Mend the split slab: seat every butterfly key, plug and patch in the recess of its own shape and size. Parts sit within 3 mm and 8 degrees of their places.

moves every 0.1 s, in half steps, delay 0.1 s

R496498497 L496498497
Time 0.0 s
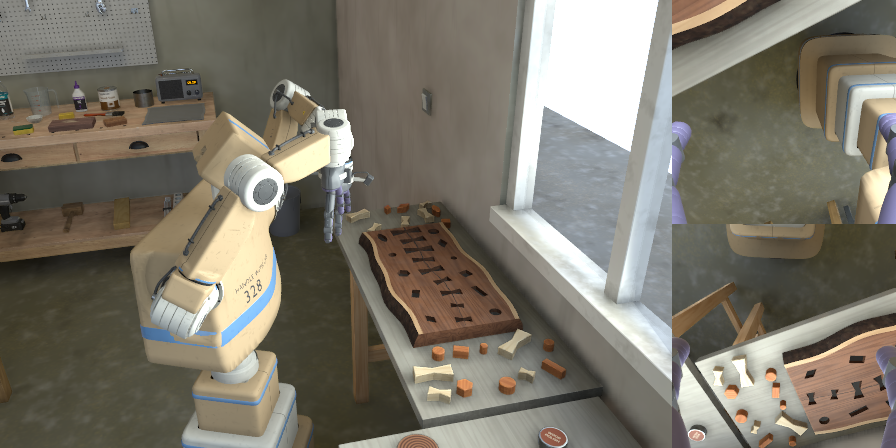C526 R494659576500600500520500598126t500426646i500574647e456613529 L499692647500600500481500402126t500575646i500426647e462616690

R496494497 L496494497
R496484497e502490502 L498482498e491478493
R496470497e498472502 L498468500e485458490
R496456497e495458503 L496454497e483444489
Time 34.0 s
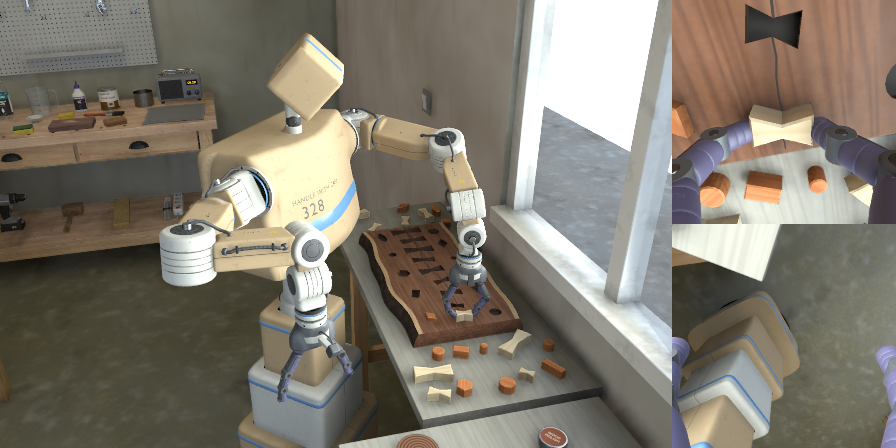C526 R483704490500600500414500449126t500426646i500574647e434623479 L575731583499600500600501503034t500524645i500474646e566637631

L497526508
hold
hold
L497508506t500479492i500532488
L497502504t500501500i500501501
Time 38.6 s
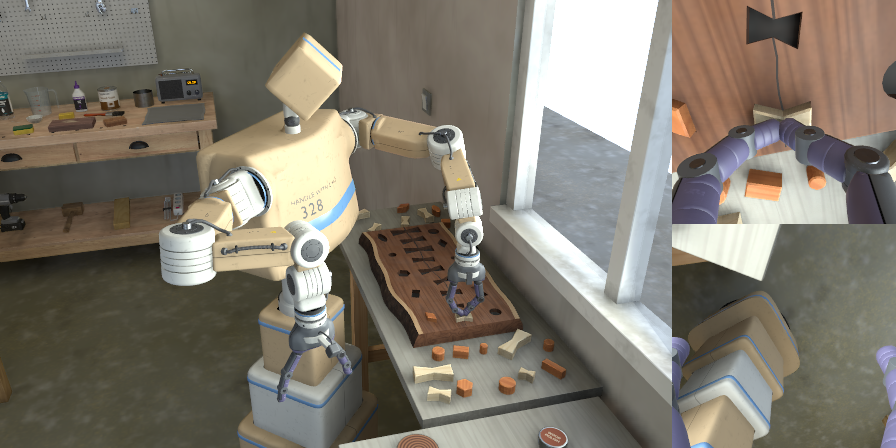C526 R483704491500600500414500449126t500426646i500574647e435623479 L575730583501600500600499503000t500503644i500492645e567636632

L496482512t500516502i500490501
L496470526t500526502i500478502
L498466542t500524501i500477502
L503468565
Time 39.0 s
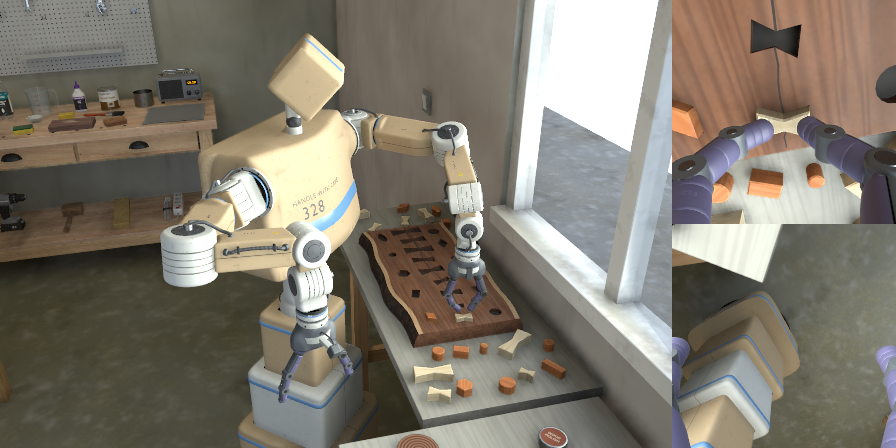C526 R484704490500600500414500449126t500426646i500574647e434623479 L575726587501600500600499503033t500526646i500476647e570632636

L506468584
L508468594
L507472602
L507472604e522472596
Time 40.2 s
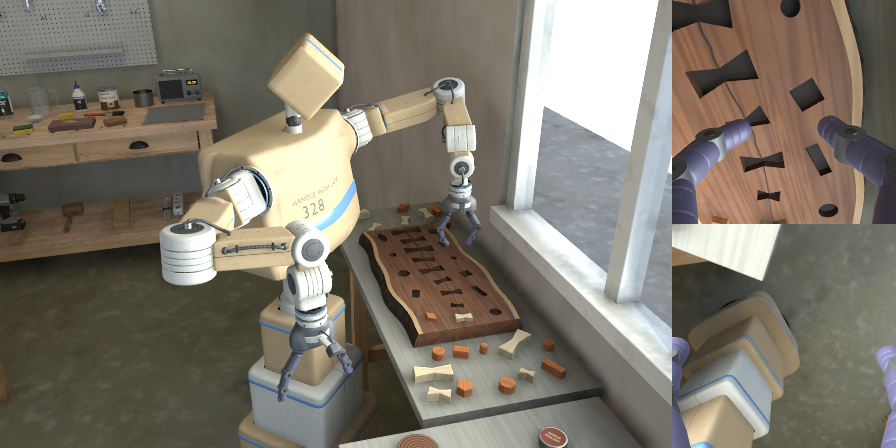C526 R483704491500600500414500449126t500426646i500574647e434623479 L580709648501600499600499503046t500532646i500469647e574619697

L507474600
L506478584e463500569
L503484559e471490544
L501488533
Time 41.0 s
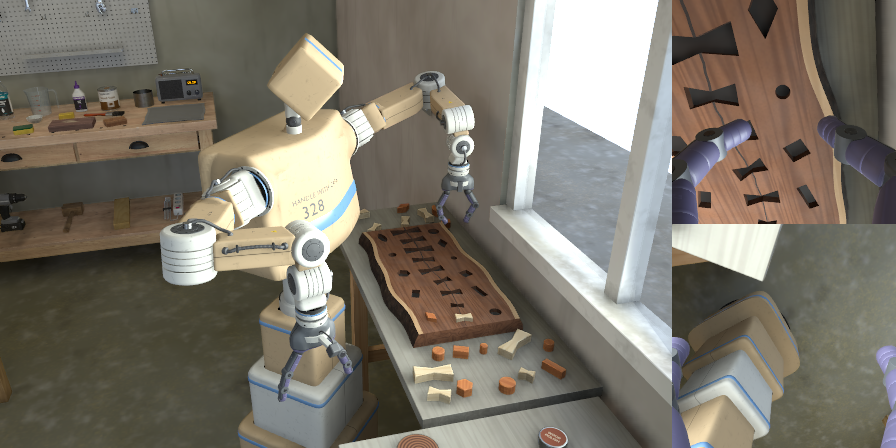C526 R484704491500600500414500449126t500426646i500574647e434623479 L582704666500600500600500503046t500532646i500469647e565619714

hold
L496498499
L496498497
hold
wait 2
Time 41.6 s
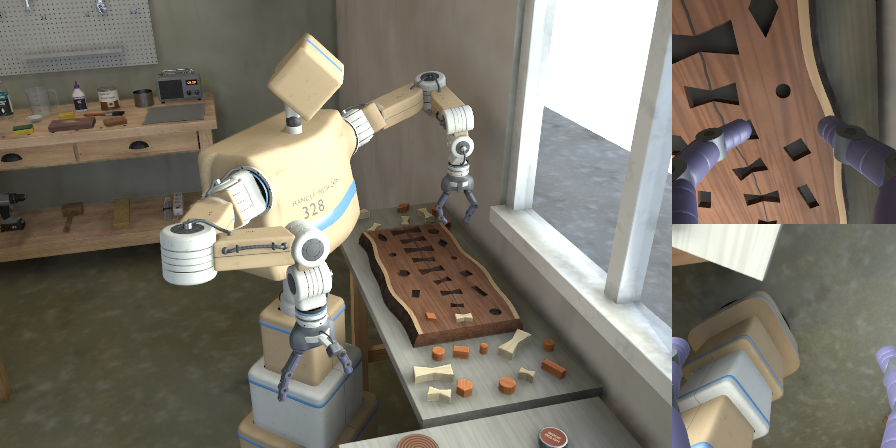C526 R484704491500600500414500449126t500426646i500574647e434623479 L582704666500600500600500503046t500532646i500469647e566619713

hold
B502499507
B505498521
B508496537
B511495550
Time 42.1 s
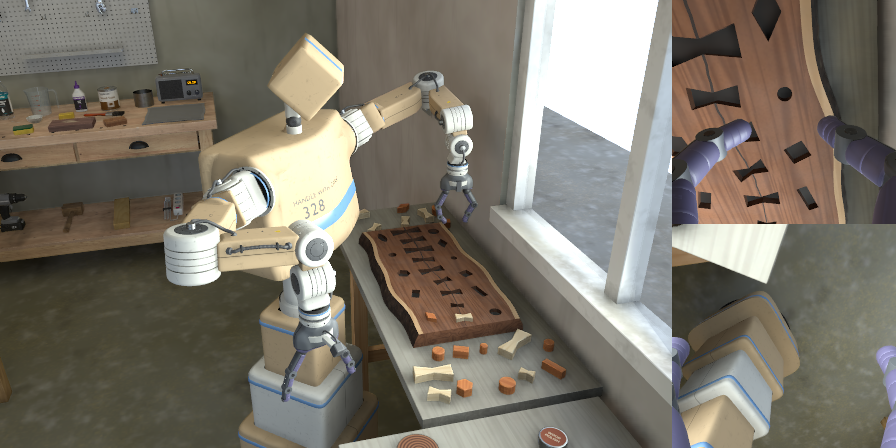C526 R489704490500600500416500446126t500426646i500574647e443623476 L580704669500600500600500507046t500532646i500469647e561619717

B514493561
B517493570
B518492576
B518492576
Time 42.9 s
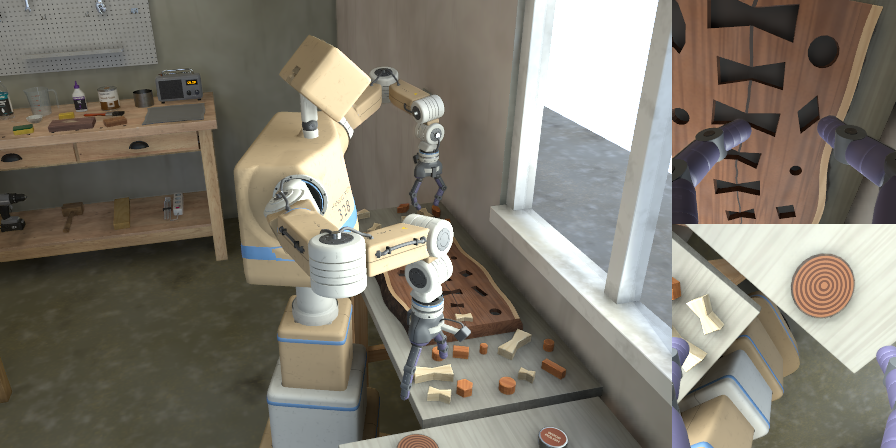C526 R544704497500600500442500418126t500426646i500574647e507623467 L561704697500600500590500544046t500532646i500469647e525619735

B509496538
B505498521
hold
hold
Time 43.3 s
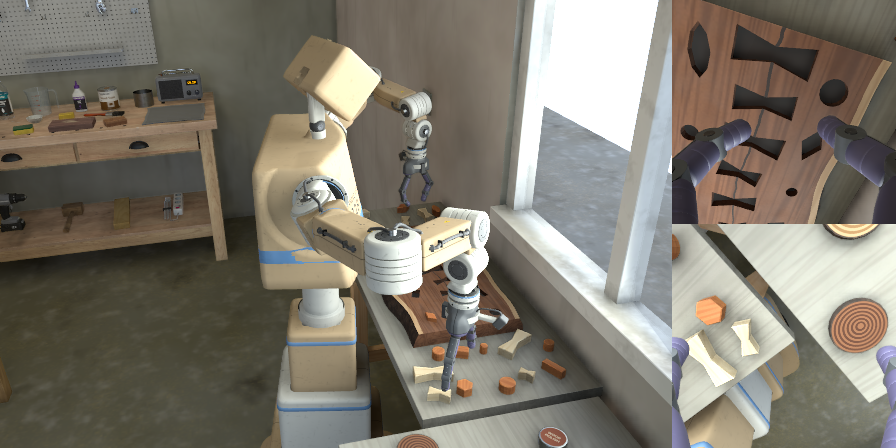C526 R557704502500600500450500413126t500426646i500574647e519623468 L556704703500600500585500552046t500532646i500469647e518619737

hold
hold
hold
L509510509500506500500
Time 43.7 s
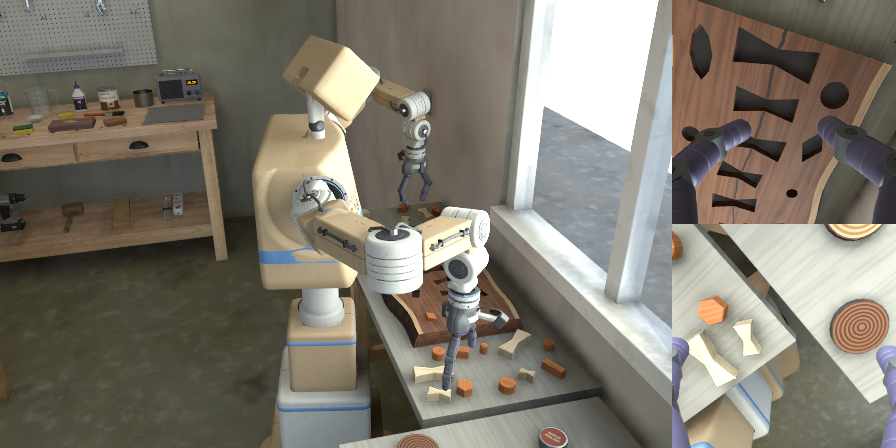C526 R557704502500600500450500413126t500426646i500574647e519623468 L555704703500600500585500552046t500532646i500469647e518619737

L519526521500512500500
L531544535500520500500
L540554544500526498500
L551560554500532498500
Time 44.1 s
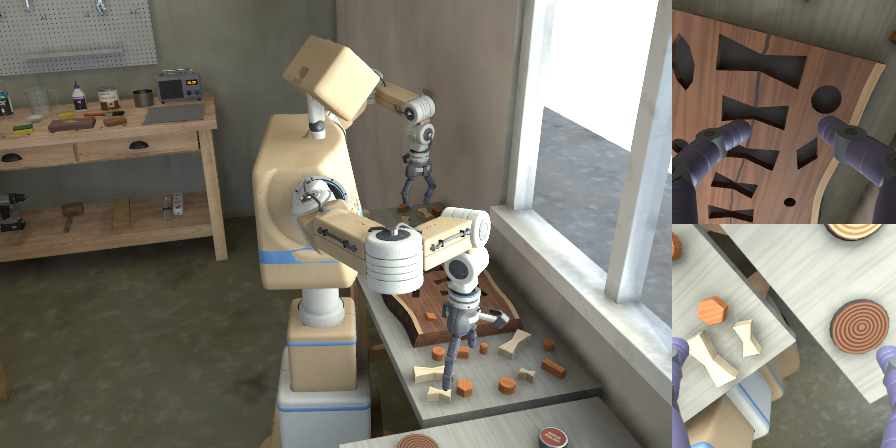C526 R557704502500600500450500413126t500426646i500574647e519623468 L560711708500600500590500543046t500532646i500469647e521622736

L554560559500534498500
L561552564500536498500e537536483
L567540569500536498500e542536478
L566526570500536498500e547532469
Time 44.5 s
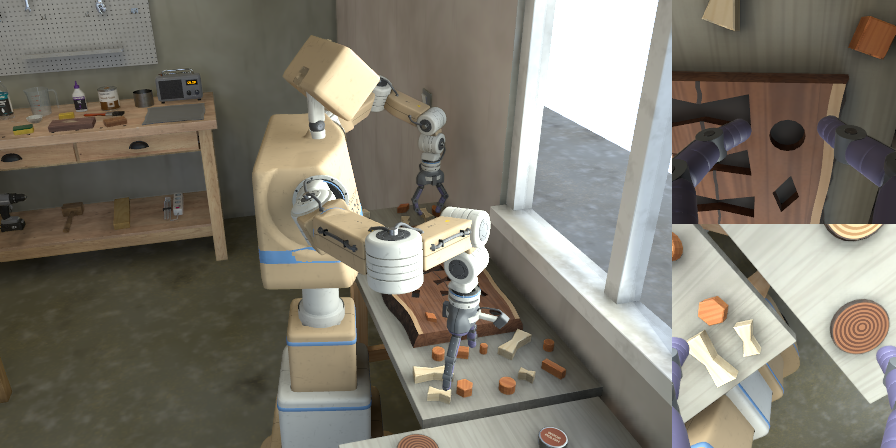C526 R557704502500600500450500413126t500426646i500574647e519623468 L572723720499600499598501520046t500532646i500469647e528629733

L567520569502536498500e556528462
L551524550502532498500
L535530534500528498500
L519532521500522498500
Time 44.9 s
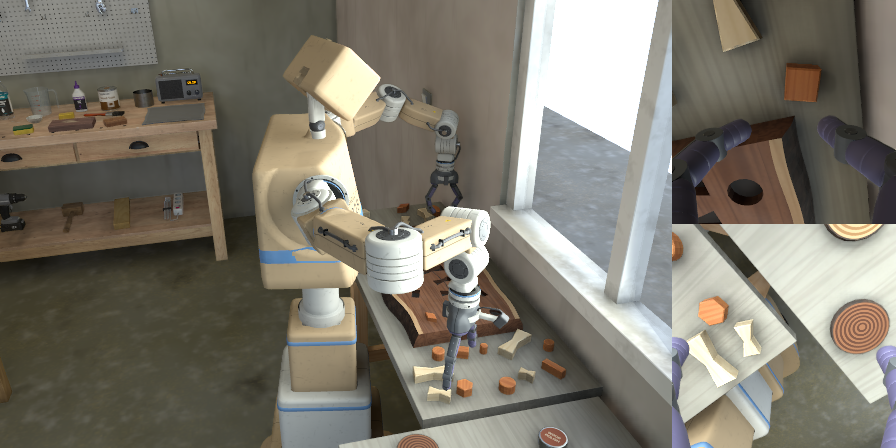C526 R557704503500600500450500413126t500426646i500574647e519623468 L584729732499600500600501497046t500532646i500469647e537634725

L510526512500516498500e519528479
L503514505e510520487
Le505510493
L498496500502500498500
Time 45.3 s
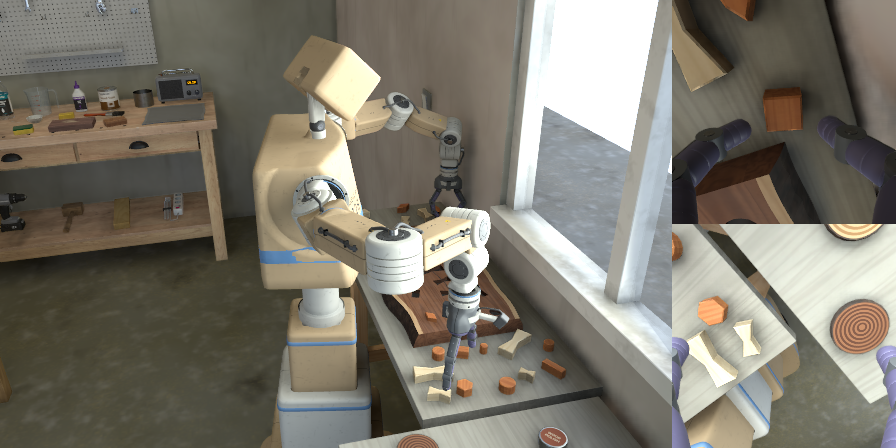C526 R557704502500600500450500413126t500426646i500574647e519623468 L587734735499600499599501488046t500532646i500469647e540638723

hold
hold
hold
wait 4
L494512499500496500500t500496500i500505500
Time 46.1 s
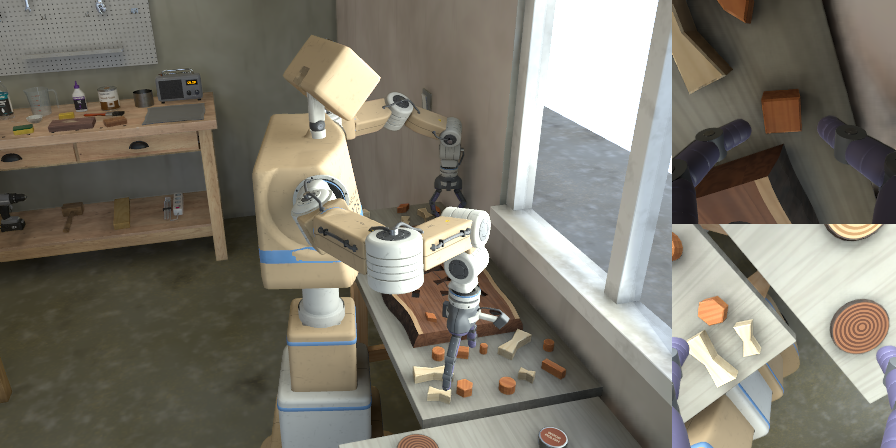C526 R557704502500600500450500413126t500426646i500574647e519623468 L587734735500600500599500488046t500532646i500469647e539638723

L494528499500494500500
L496530499500494500500t500496500i500505500
L496520499t500496500i500505500
Lt500496500i500505500
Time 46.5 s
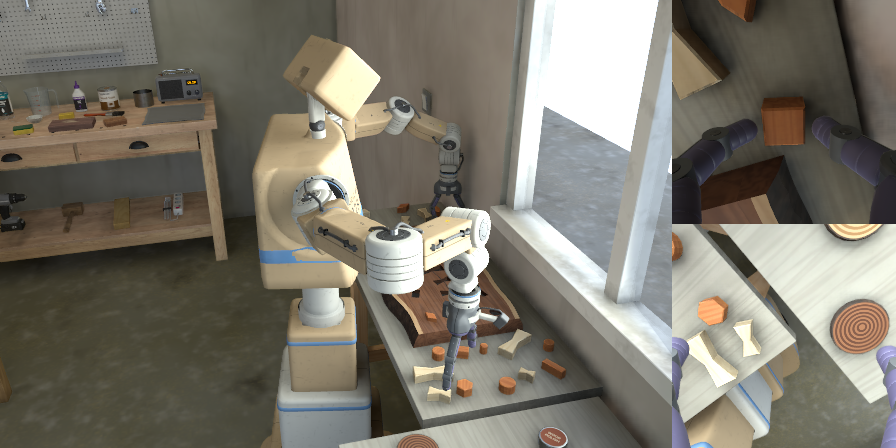C526 R557704502500600500450500413126t500426646i500574647e519623468 L587739735499600500600501491035t500527646i500475647e540641722

L496500499t500496500i500505500
Lt500496500i500505500
Lt500496500i500505500
Lt500499500i500502499
L498494500t500485494i500523490
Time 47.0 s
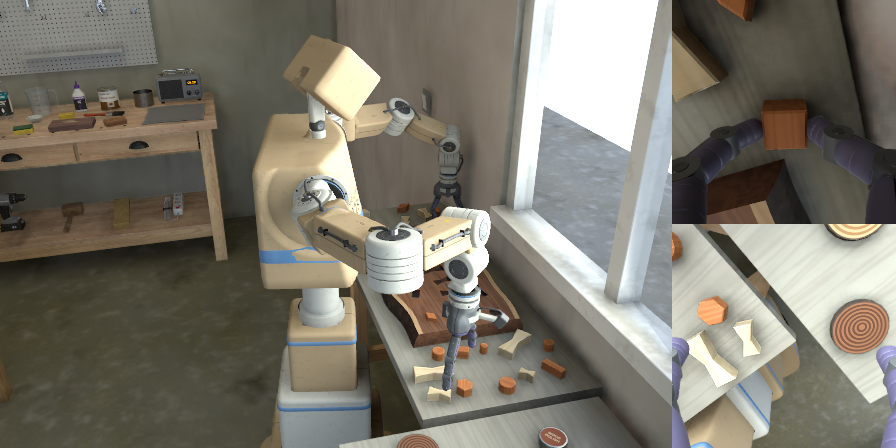C526 R557704502500600500450500413126t500426646i500574647e519623468 L586740735500600500600500491027t500523646i500479647e540642722

L498478500t500471486i500542475
L499456496500498500500t500462477i500551461
L496432483500490500500t500463478i500550463
L495420467500482500500t500463478
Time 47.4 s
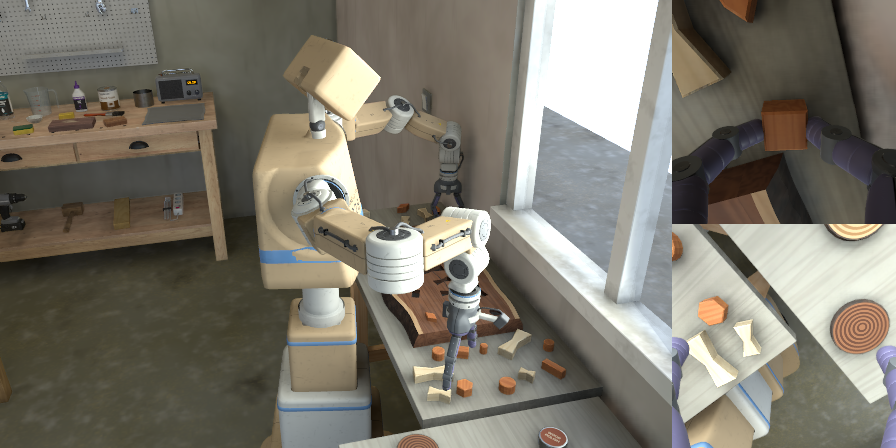C526 R557704503500600500450500413126t500426646i500574647e519623468 L587734734500600500600500492023t500520645i500481646e539637724

L497434435500480500500t500464479i500551462
L497460409500478500500
L498482393500480500500
L496492388498480502500
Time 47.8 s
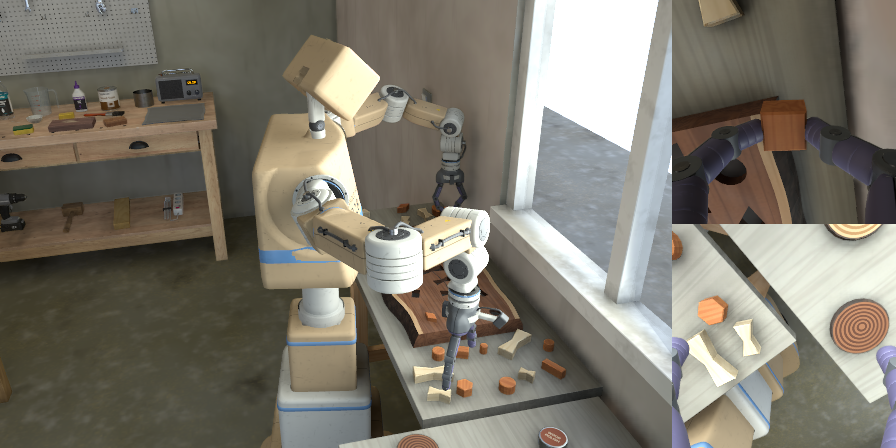C526 R557704502500600500450500413126t500426646i500574647e519623468 L587723720501600501600499507022t500520644i500481646e537632725

L497496386498480502500
L499496387498480500500e534494461
L496498390500482500500e539488455
L496498388500480500500
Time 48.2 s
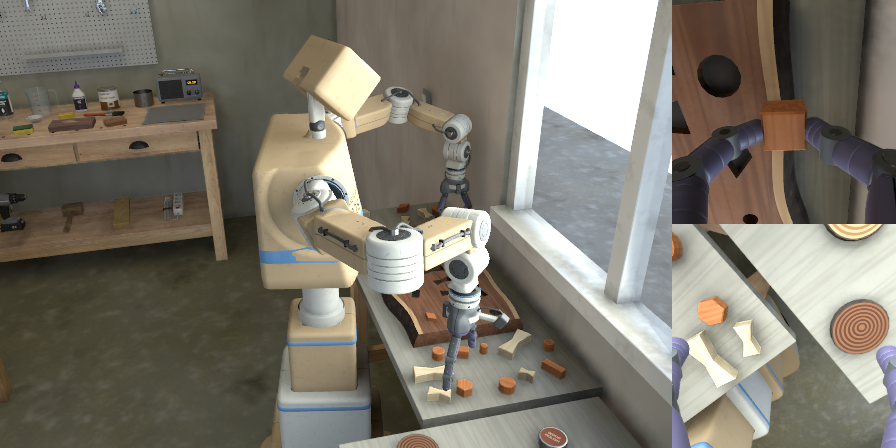C526 R557704502500600500450500413126t500426646i500574647e519623468 L587723700500600500598500519022t500520644i500481646e542632720

L498498391498480500500e541496443
L497498386498480502500e542498431
L498496389498480502500e541498429
L496496388498480500500e536504422
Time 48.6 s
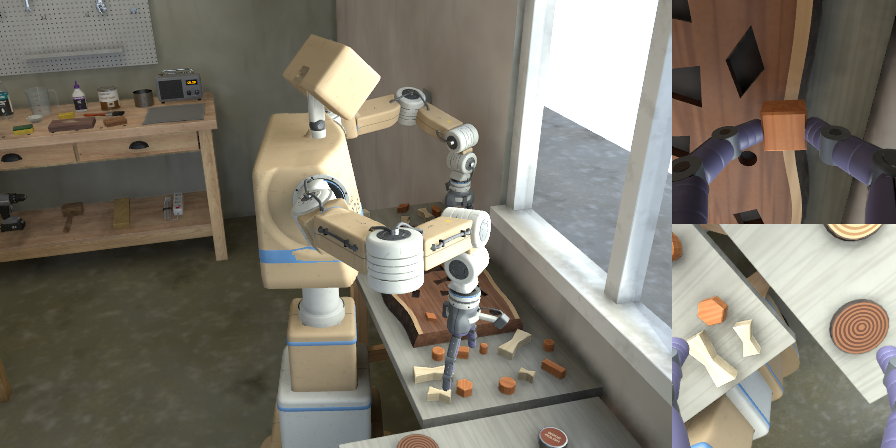C526 R557704502500600500450500413126t500426646i500574647e519623468 L586723674500600500594500534022t500520644i500481646e552630705

L498496389498482500500e534492418
L498498393500482500500
L498500407500482500500
L496504419500484500500
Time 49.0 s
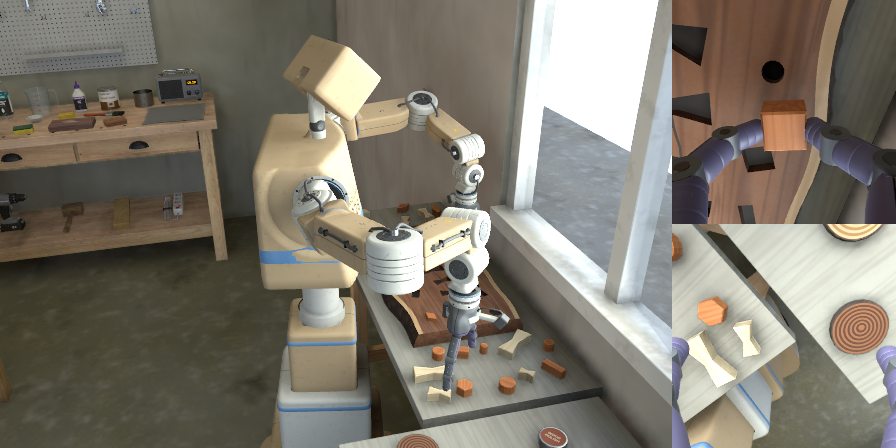C526 R557704502500600500450500413126t500426646i500574647e519623468 L587723652500600501589500546022t500520644i500481646e558630688

L497502441498488500500
L496502457498492500500
L497500479
L497498493
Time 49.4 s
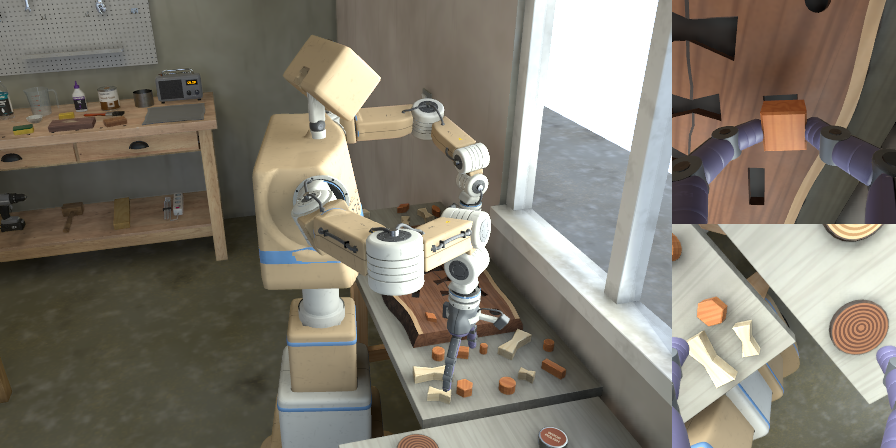C526 R557704502500600500450500413126t500426646i500574647e519623468 L586724640499600500585500553022t500520644i500481646e559632680

hold
hold
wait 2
L499498506
hold
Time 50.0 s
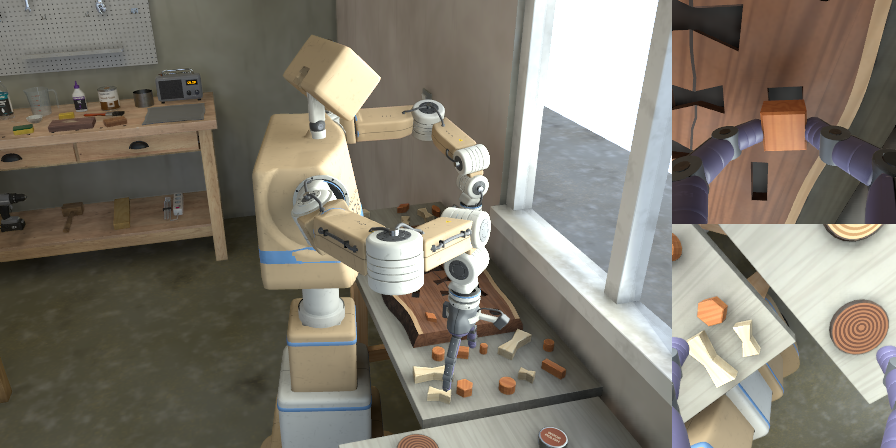C526 R557704502500600500450500413126t500426646i500574647e519623468 L586724639500600500585500552022t500520644i500481646e559632680

hold
L497498504
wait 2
L498512502
L496524501500498502500
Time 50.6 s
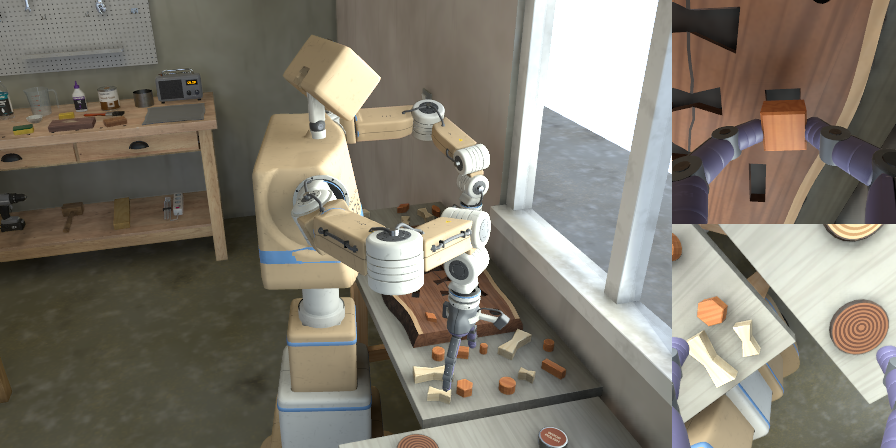C526 R557704502500600500450500413126t500426646i500574647e519623468 L587725640500600500585501552022t500520644i500481646e559633680

L496528501
L498522502
L498518502
L498516502
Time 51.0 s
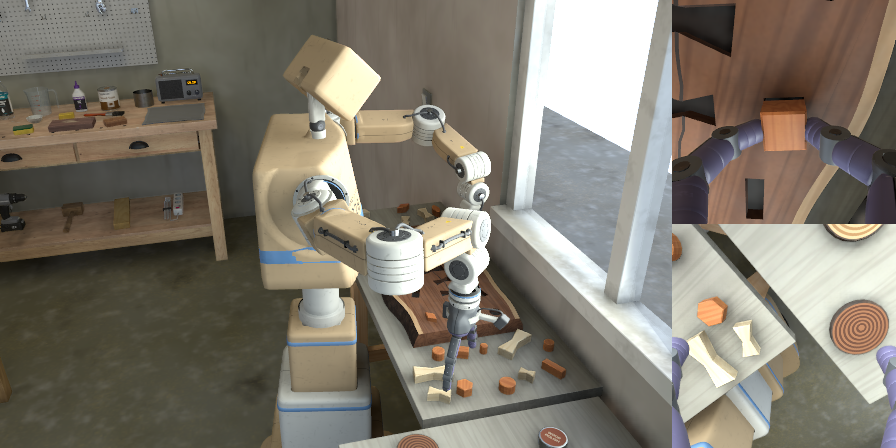C526 R557704502500600500450500413126t500426646i500574647e519623468 L586730640498600500585502553022t500520644i500481646e559636679

L495520503
L493528505
L493526505
hold
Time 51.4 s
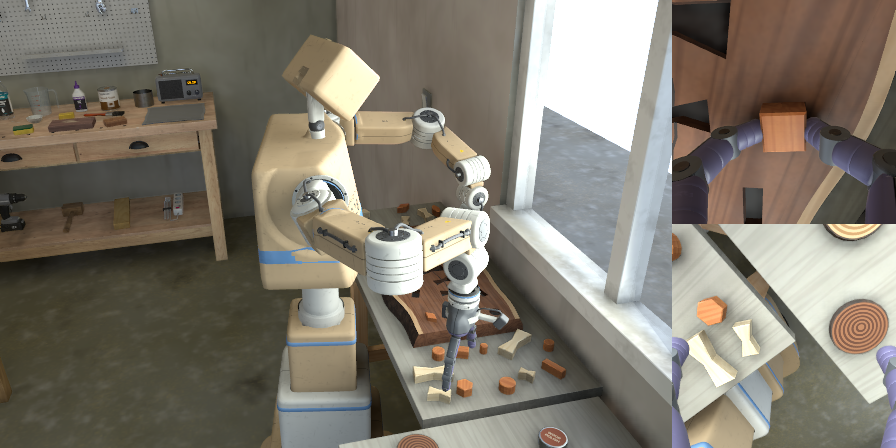C526 R556704502500600500450500413126t500426646i500574647e519623468 L586732640499600500585501553022t500520644i500481645e559638679

hold
L495508503t500481492i500530486
L497500504t500501500i500501500
L497498504t500502500i500499500
L497496504t500502500i500499500
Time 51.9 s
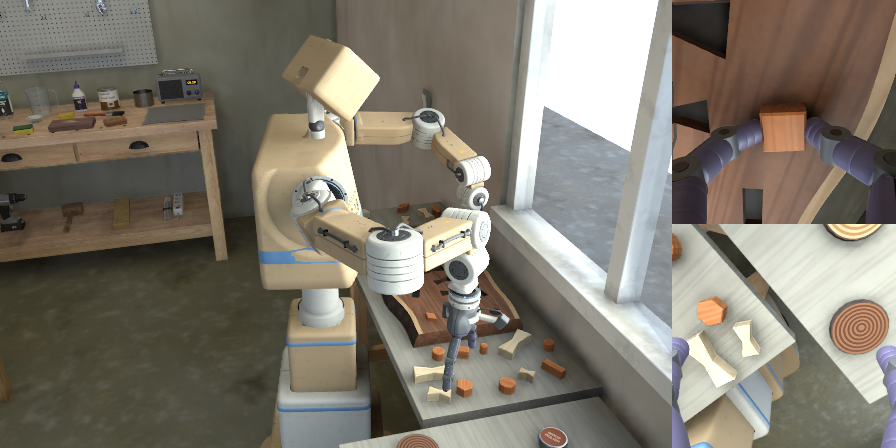C526 R557704502500600500450500413126t500426646i500574647e519623468 L587732640499600500585501553026t500521644i500479646e559638679

L496480501500500498500
L494464501501500496500t500501500i500501500
L495468503
Li500498500
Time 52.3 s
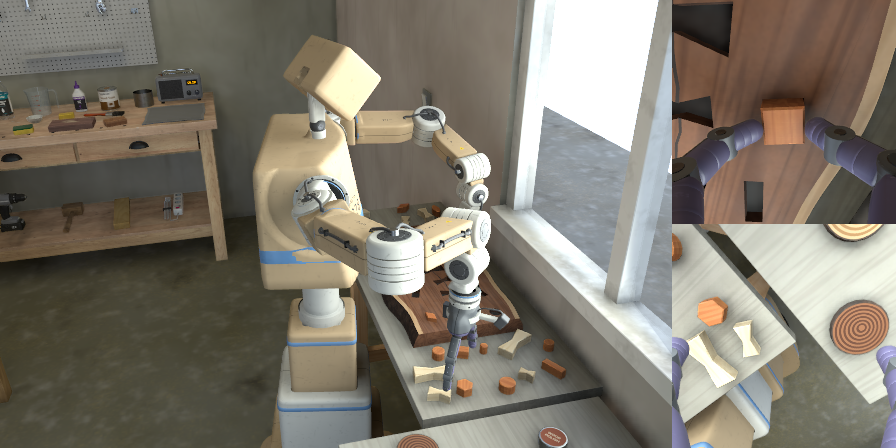C526 R557704502500600500450500413126t500426646i500574647e519623468 L586728640500600500585500553028t500523644i500478646e559635680

L498496502t500501501i500497500
Lt500502501
Lt500502501
Lt500502501i500499501
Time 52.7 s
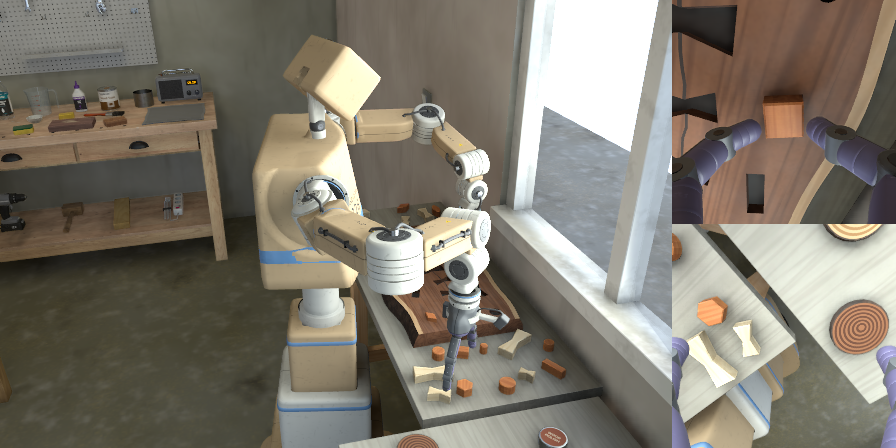C526 R557704502500600500450500413126t500426646i500574647e519623468 L586727640500600500585500553033t500525645i500475646e559635680

Lt500497501i500504501
hold
Lt500496500i500505500
Lt500495500i500506500
Lt500495500i500506500
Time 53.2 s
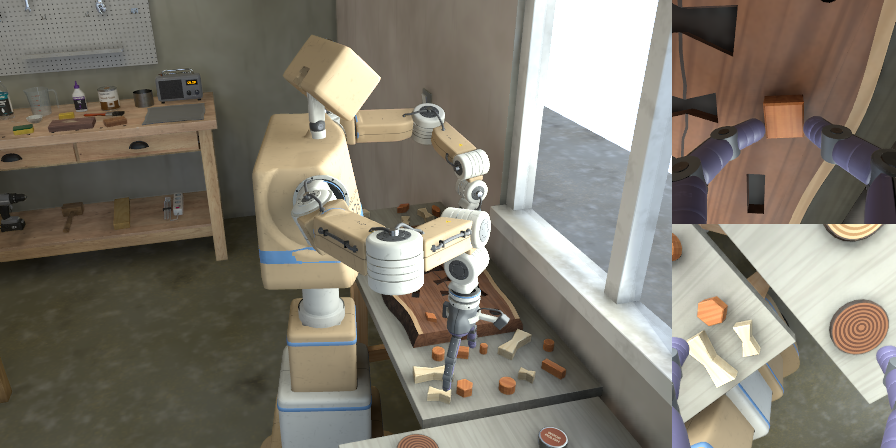C526 R557704502500600500450500413126t500426646i500574647e519623468 L586727640500600500585500553024t500521646i500480647e559635680

Lt500495500i500506500
Lt500495500i500506500
Lt500495500i500506500
Lt500495500i500506500
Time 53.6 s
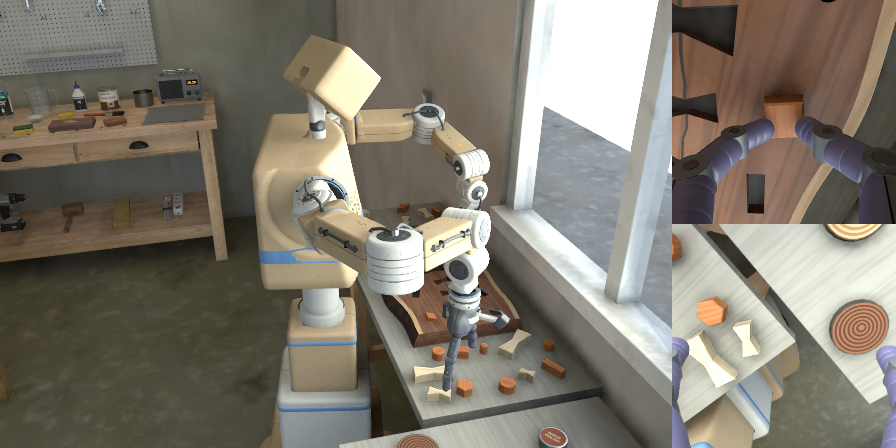C526 R557704502500600500450500413126t500426646i500574647e519623468 L586727640500600500585500553010t500514646i500487647e559635680

Lt500495500i500506500
Lt500495500i500506499
Lt500495500i500505499
L495506503t500495500
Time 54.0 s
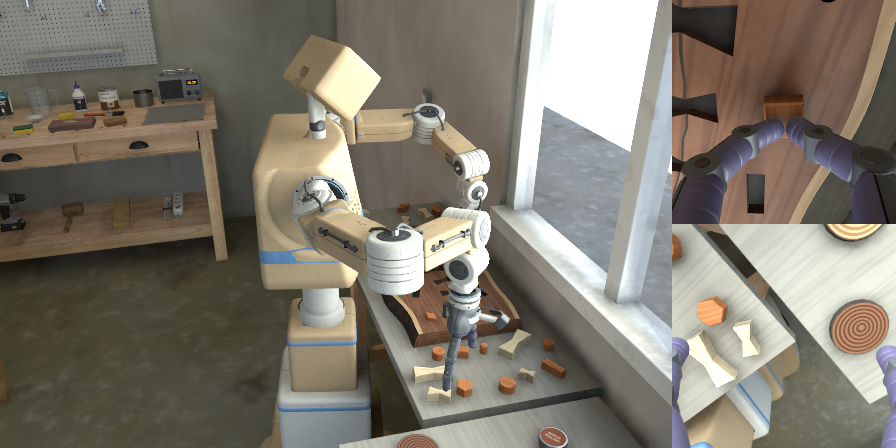C526 R557704502500600500450500413126t500426646i500574647e519623468 L586727640500600500585500553000t500508646i500493647e559635680

L495520503t500497499i500505498
L495528503t500497498i500507497
L493536503t500494497i500512495
L493534505t500489495i500516493
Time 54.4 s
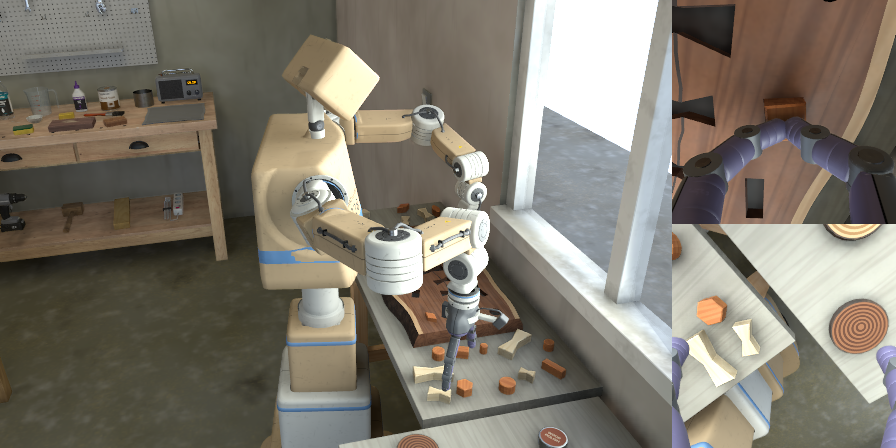C526 R556704502500600500450500413126t500426646i500574647e519623468 L586729640501600500585499553000t500508645i500496645e559636680

hold
hold
hold
hold
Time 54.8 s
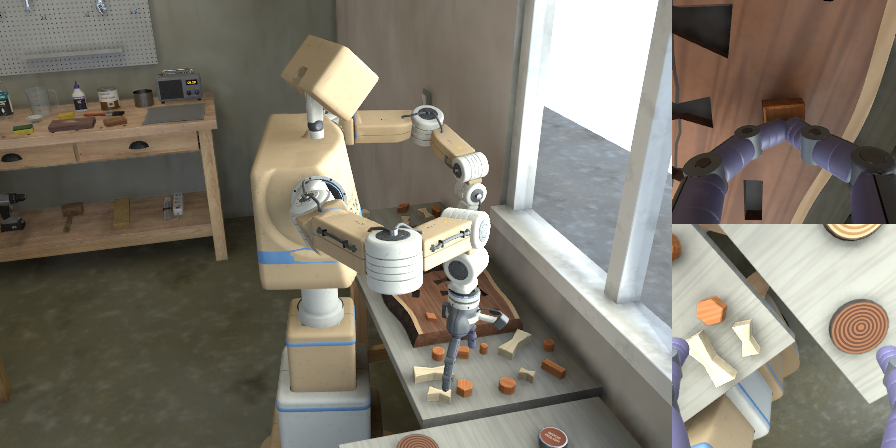C526 R556704502500600500450500413126t500426646i500574647e520623468 L586729640501600500585499553000t500507644i500496644e559636680

L493512503
L495496503e503490494
L494490501e501488496
L492488499
hold
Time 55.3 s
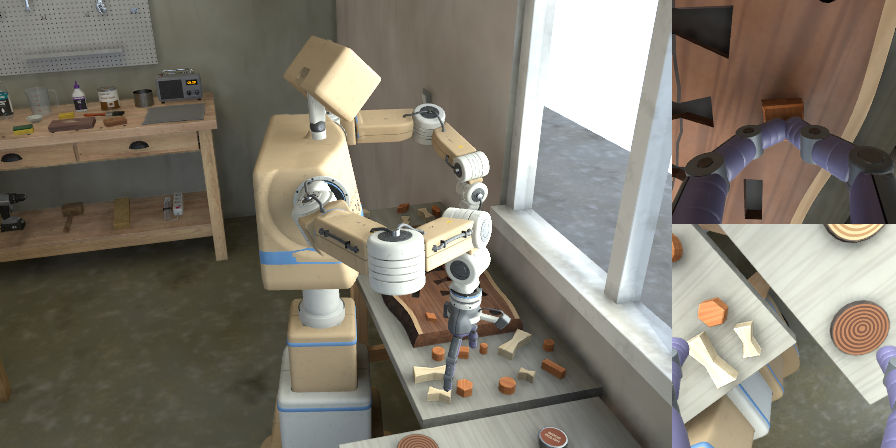C526 R557704502500600500450500413126t500426646i500574647e519623468 L586728640500600500585500553000t500507646i500496646e559634680

L494494501
hold
hold
hold
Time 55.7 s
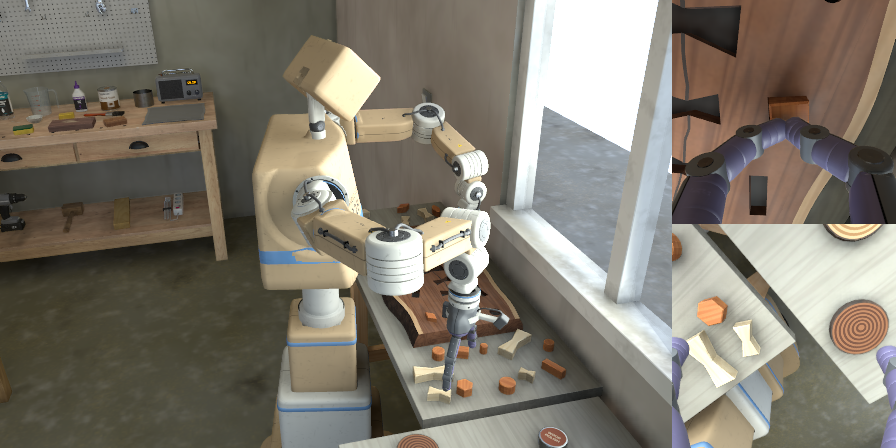C526 R557704502500600500450500413126t500426646i500574647e519623468 L586728640500600500585500553000t500507646i500496646e559634680

Lt500492497i500512495
L498498502500506500500t500498499i500503499
L498498500500542500500
L498498500500580500500t500498498
L498496502500602500500
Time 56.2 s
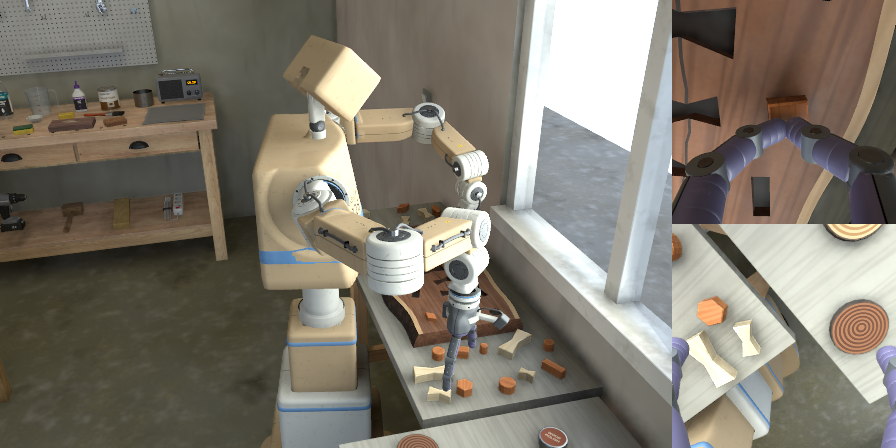C526 R557704502500600500450500413126t500426646i500574647e519623468 L586728639500600500593500536000t500508646i500495646e559633679

L495498503500604500500i500503498
L497498504498606500500
L498498502498606500500
L498496502500606498500i500503499
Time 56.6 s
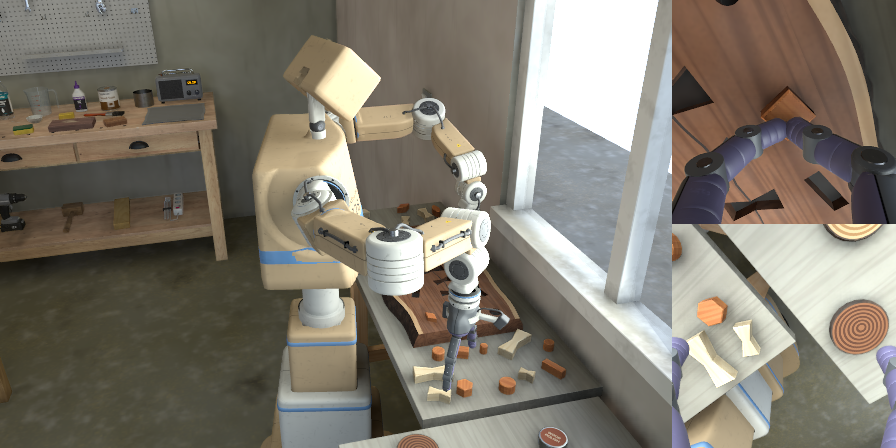C526 R557704502500600500450500413126t500426646i500574647e519623468 L586728640500600500593500464000t500509645i500495646e559629678

L496500501500598498500t500498499e499478482
L496510501500566500500
L493522503
L493526503e504530501
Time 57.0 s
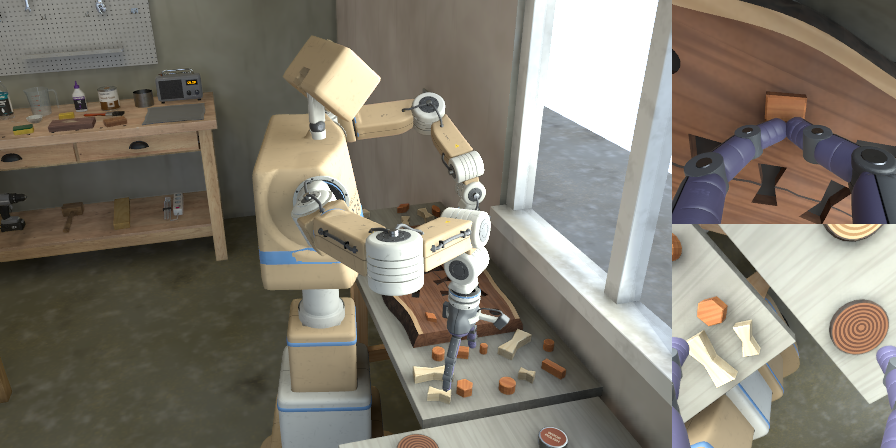C526 R557704502500600500450500413126t500426646i500574647e519623468 L586729639500600500560500420000t500508645i500495646e559626676

L491530505500500500500t500494498i500508497e503540505
L493528505t500490497i500514494e504532501
L493528507t500490497i500515494
hold
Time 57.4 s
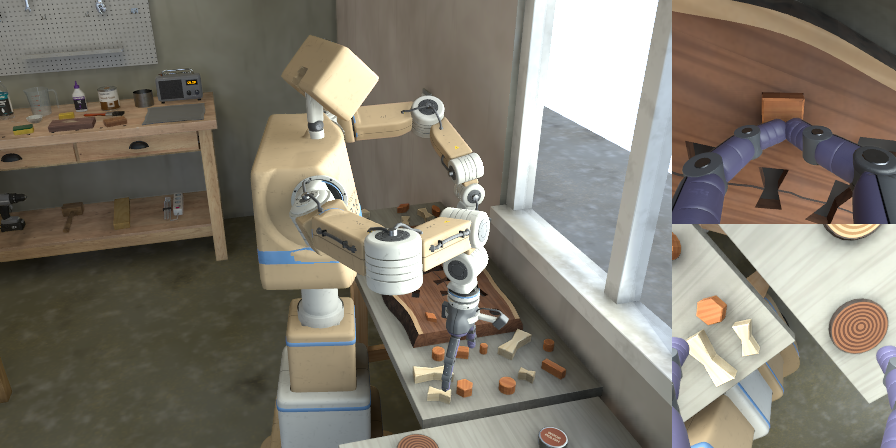C526 R556704502500600500450500413126t500426646i500574647e520623468 L586730639501600499559498419000t500507644i500496644e559629677

hold
L493504509
L492482511t500498500i500506498
L488476527502496502500t500512501i500487501
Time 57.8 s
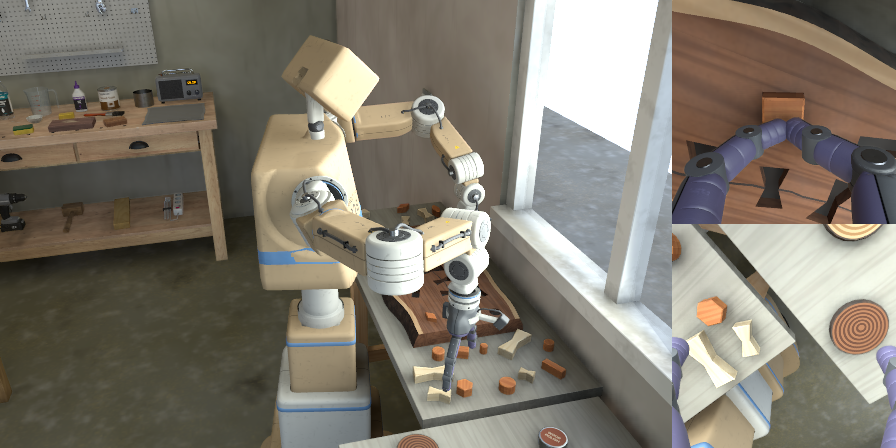C526 R557704502500600500450500413126t500426646i500574647e520623468 L585729640500600500559500419000t500508645i500496645e559628678

L483476544500492500500t500521501i500475501
L478484569500490500500t500521501i500475502
L474486591500490500500i500483501
L472492607500488500500
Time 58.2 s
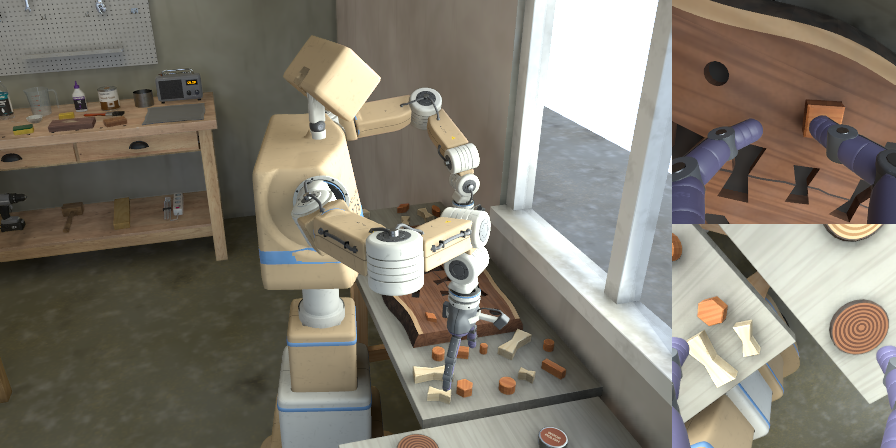C526 R557704502500600500450500413126t500426646i500574647e519623468 L582725653500600500563499423040t500529646i500473647e557624691

L471496613500488500500
L469498617500488502500
L469498613500488502500e453506588
L469498617502488500500e444518591
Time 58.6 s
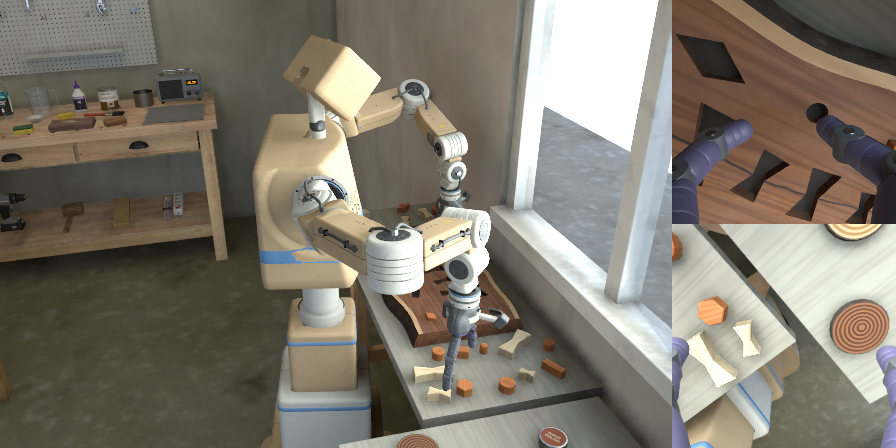C526 R557704502500600500450500413126t500426646i500574647e519623468 L576725675500600499570499428044t500531646i500470647e548624711

L471498617502488500500e436522590
L469500617502488500500e434516577
L469500615500488500500e431518567
L469498615500488500500e431518558
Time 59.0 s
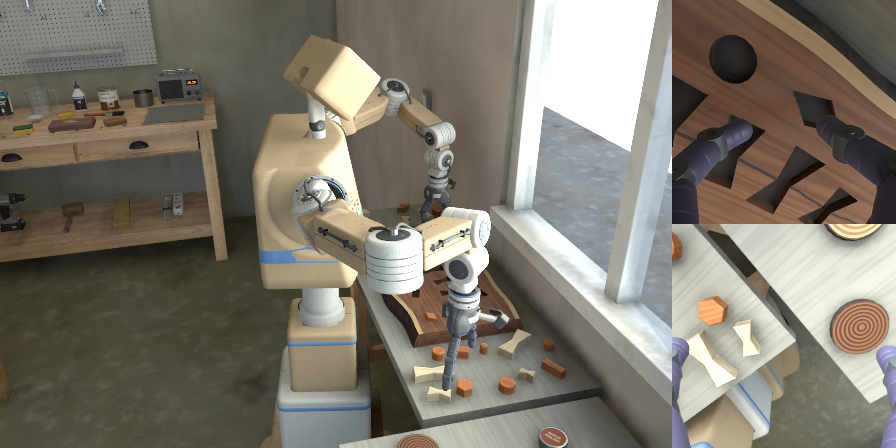C526 R557704502500600500450500413126t500426646i500574647e519623468 L570725699500600499575499434044t500531646i500470647e534628728

L471498615500488500500
L471498615502488500500
L471498613502488500500
L469498611502488500500
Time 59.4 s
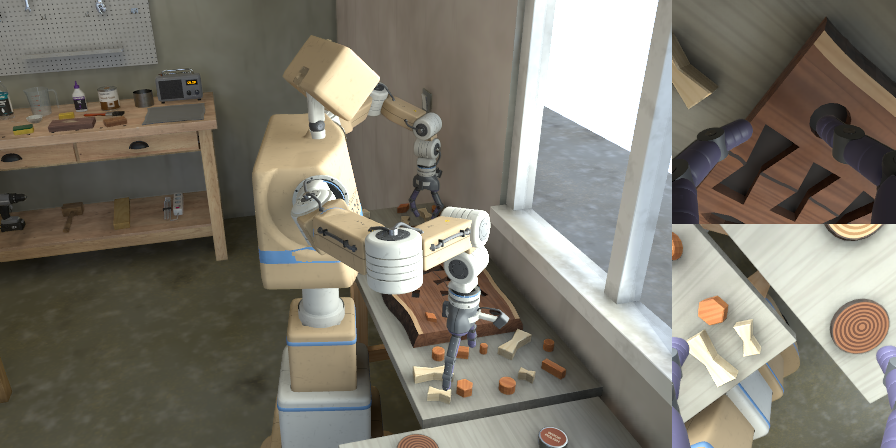C526 R557704502500600500450500413126t500426646i500574647e519623468 L565725723500600499581499441044t500531646i500470647e519630738

L469498613502488500500
L471498613502488500500
L471498611502490500500
L469500611502488500500
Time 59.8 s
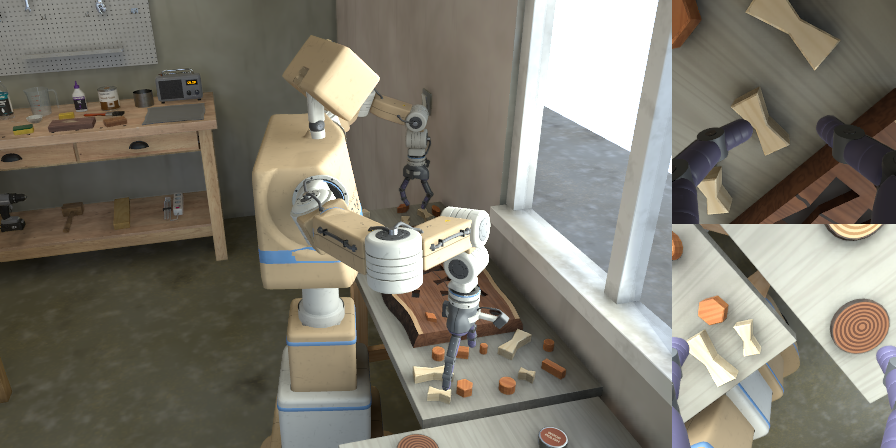C526 R557704503500600500450500413126t500426646i500574647e519623468 L559725746500600499585500448044t500531646i500470647e511632741

L470502607502488498500
L476516594502488498500
L481530574502490500500
L489536545502492500500
